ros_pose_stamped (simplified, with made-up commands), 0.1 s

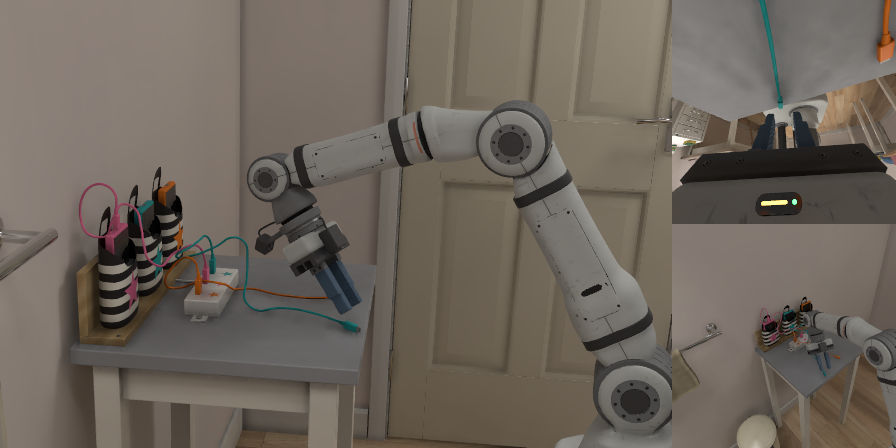R 491 54 896, -59 5 -80, -9 -100 0, 26. Base. Camera 48 1290 1409, 34 -90 -28, -93 -36 3
pose: {position: {x: 0.4908, y: 0.0536, z: 0.8957}, orientation: {x: -0.948, y: 0.043, z: 0.314, w: 0.013}}
gripper: {position: 0.0257}
base: {forward: 0.0000, left: 0.0000, turn_left: 0.000}

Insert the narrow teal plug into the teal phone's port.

pose: {position: {x: 0.4904, y: 0.0549, z: 0.8937}, orientation: {x: -0.953, y: 0.052, z: 0.299, w: 0.016}}
gripper: {position: 0.0227}
base: {forward: 0.0002, left: 0.0000, turn_left: 0.000}
